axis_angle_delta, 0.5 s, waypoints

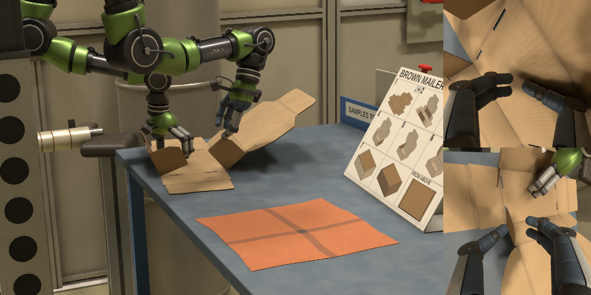R 409 -52 122, -24 49 -84, 22 87 45, 29, tips 0 -24 145, 12 22 147, -12 22 147. L 333 82 12, 30 -45 -84, -46 70 -54, 13, tips 0 16 130, 12 -14 130, -12 -14 131. Base. Camera -243 -1759 536, 34 91 -25, 93 -36 -4

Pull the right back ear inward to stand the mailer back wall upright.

right position: -0.7 0.7 -2.9; rotation: -0.36 0.86 0.36 2.1; gripper: 2.1; thumb: 0.0 0.4 -0.1; index: 0.0 -0.4 -0.1; middle: 0.0 -0.4 -0.1
left position: 0.0 0.0 -0.4; rotation: -0.93 -0.21 -0.31 0.3; gripper: 2.1; thumb: 0.0 0.8 0.5; index: 0.0 -0.1 0.0; middle: 0.0 -0.1 0.0
base: 0.0 0.0 0.0
